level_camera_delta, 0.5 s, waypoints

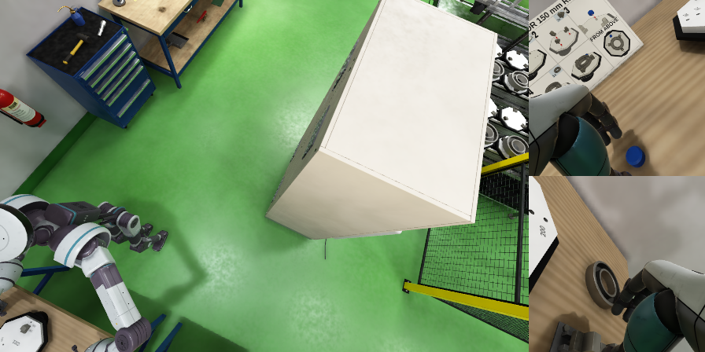R -1501 1659 -359, -46 87 17, -63 -18 -76, 47, tips 22 24 153, 30 92 155, 6 92 154. L -896 1716 -661, -2 100 -3, 64 3 76, 50, tips 22 -22 153, 30 -93 154, 6 -93 154. Base. Camera 1769, 10 95 31, 99 -11 0

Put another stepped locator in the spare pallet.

R449522521530474511501m500500500 L500500500500500500499t500500500m500501500 B500500500
